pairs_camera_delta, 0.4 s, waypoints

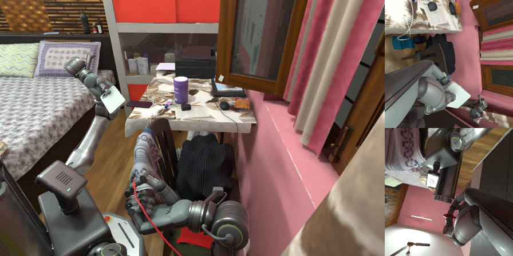R -145 124 499, -72 -70 5, -65 69 31, 0, tips 21 47 127, 23 70 129, 7 53 75, -12 51 67, -26 49 61. L -341 -144 884, 52 46 -72, -60 -40 -69, 4, tips 19 -42 148, 25 -66 150, 5 -62 149, -15 -59 144, -32 -61 130. Camera 1400, 0 -84 -55

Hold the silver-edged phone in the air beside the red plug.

R: position x=+0 y=+0 z=+0 rotation rx=-0.1 ry=+0.1 rz=+0.1 thumb thumb_x=+3 thumb_y=+17 thumb_z=-10 index index_x=+2 index_y=-19 index_z=-12 middle middle_x=+0 middle_y=+0 middle_z=+0 ring ring_x=+0 ring_y=+0 ring_z=+0 little little_x=+1 little_y=+0 little_z=+1 | L: position x=+54 y=+52 z=-142 rotation rx=+1.9 ry=+7.4 rz=+0.3 grip=-4 thumb thumb_x=-2 thumb_y=-34 thumb_z=-15 index index_x=-1 index_y=+22 index_z=-10 middle middle_x=+1 middle_y=+11 middle_z=-6 ring ring_x=+0 ring_y=+2 ring_z=-1 little little_x=-1 little_y=-1 little_z=+0
